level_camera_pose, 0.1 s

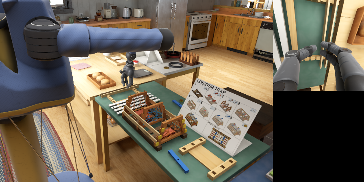R -68 714 1518, -13 98 16, -55 -21 81, 10, tips 0 -17 177, 15 16 178, -15 15 178. Camera 1575, 1 45 89, 100 -1 0
R483678630487598516445479581010t500500500i500500500m500500500

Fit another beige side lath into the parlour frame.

R482682637488598518445479581010m500501500
